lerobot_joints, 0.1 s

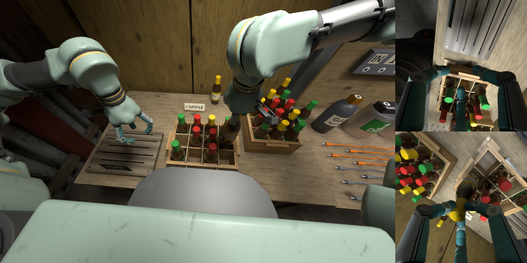R joints 118 25 -98 130 130 -107 39, 398 -100 310, 31 -13 -94, -11 98 -17, 20, tips 0 -20 145, 13 8 144, -17 10 145. L joints 93 56 -80 137 -121 120 85, 343 236 249, 1 -1 -100, 71 70 0, 50, tips 0 33 147, 28 -16 146, -28 -17 146. Torso joints 383. Base. Camera 98 6 627, 57 4 -82, 7 -100 0
{"right_j1.pos": 118.1, "right_j2.pos": 25.2, "right_j3.pos": -98.4, "right_j4.pos": 130.5, "right_j5.pos": 129.9, "right_j6.pos": -106.7, "right_j7.pos": 39.0, "right_grip.pos": 14, "right_thumb_x.pos": 0.0, "right_thumb_y.pos": -19.7, "right_thumb_z.pos": 145.2, "right_index_x.pos": 13.2, "right_index_y.pos": 7.9, "right_index_z.pos": 144.3, "right_middle_x.pos": -16.9, "right_middle_y.pos": 9.6, "right_middle_z.pos": 145.1, "left_j1.pos": 93.1, "left_j2.pos": 56.3, "left_j3.pos": -79.7, "left_j4.pos": 136.9, "left_j5.pos": -120.7, "left_j6.pos": 119.9, "left_j7.pos": 85.4, "left_grip.pos": 35, "left_thumb_x.pos": 0.0, "left_thumb_y.pos": 33.4, "left_thumb_z.pos": 146.8, "left_index_x.pos": 28.2, "left_index_y.pos": -16.1, "left_index_z.pos": 146.3, "left_middle_x.pos": -28.3, "left_middle_y.pos": -16.6, "left_middle_z.pos": 146.3, "t1.pos": 383.5, "forward.pos": 0.0, "left.pos": 0.0, "turn_left.pos": 0.0}

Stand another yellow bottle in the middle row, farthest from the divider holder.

{"right_j1.pos": 116.7, "right_j2.pos": 25.2, "right_j3.pos": -98.4, "right_j4.pos": 130.7, "right_j5.pos": 129.1, "right_j6.pos": -105.9, "right_j7.pos": 39.0, "right_grip.pos": 4, "right_thumb_x.pos": -1.0, "right_thumb_y.pos": 8.6, "right_thumb_z.pos": 127.3, "right_index_x.pos": -3.9, "right_index_y.pos": -4.0, "right_index_z.pos": 133.3, "right_middle_x.pos": 13.1, "right_middle_y.pos": -19.3, "right_middle_z.pos": 114.2, "left_j1.pos": 93.1, "left_j2.pos": 56.3, "left_j3.pos": -79.7, "left_j4.pos": 137.0, "left_j5.pos": -120.7, "left_j6.pos": 119.8, "left_j7.pos": 85.4, "left_grip.pos": 35, "left_thumb_x.pos": 0.0, "left_thumb_y.pos": 32.8, "left_thumb_z.pos": 146.2, "left_index_x.pos": 27.9, "left_index_y.pos": -16.3, "left_index_z.pos": 146.3, "left_middle_x.pos": -28.2, "left_middle_y.pos": -16.6, "left_middle_z.pos": 147.1, "t1.pos": 383.5, "forward.pos": 0.0, "left.pos": -0.1, "turn_left.pos": 0.0}
